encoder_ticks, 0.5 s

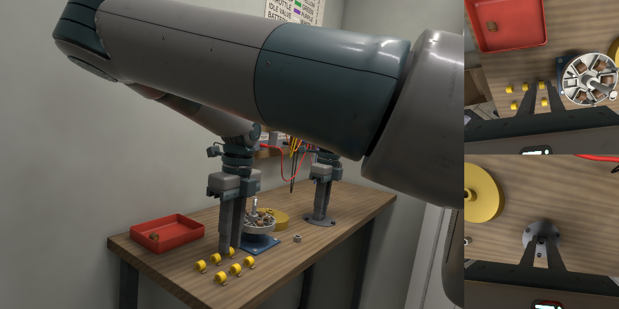R joints 100 69 -111 125 -94 78 -122, 466 -374 16, 0 0 -100, -3 -100 0, 24. L joints 103 17 -113 111 96 -68 90, 513 17 29, 0 0 -100, -2 -100 0, 27. Torso joints 573. Base. Camera 125 545 349, 60 -78 -18, -78 -62 9
3185,2832,781,3475,974,2935,659,24,3225,2236,763,3311,3137,1279,3067,27,573,0,0,2048

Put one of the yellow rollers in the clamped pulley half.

3185,2832,781,3475,973,2935,660,0,3220,2234,760,3309,3131,1281,3069,13,573,0,0,2048
